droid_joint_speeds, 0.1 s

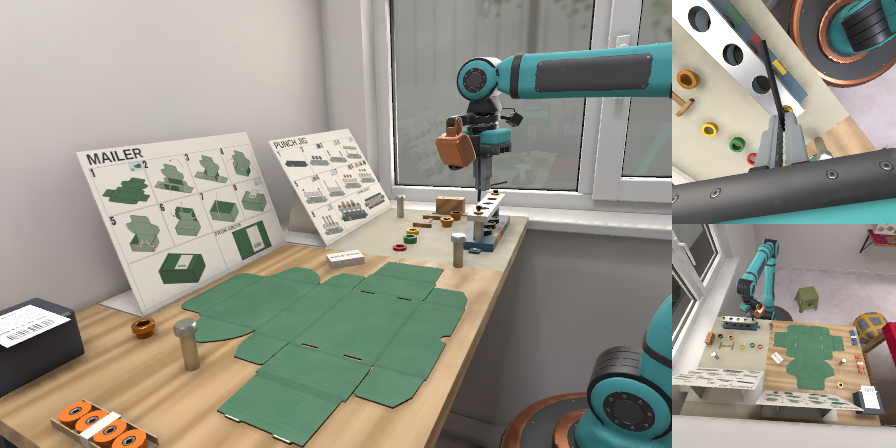R joints 11 -27 114 -3 93 -70, 366 -71 147, -2 -5 -100, -86 52 -1, 5. Camera 228 881 331, 46 -85 -27, -89 -46 -7

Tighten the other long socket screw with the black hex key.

[0.08, -0.02, 0.06, 0.08, -0.10, -0.68, 1.00]
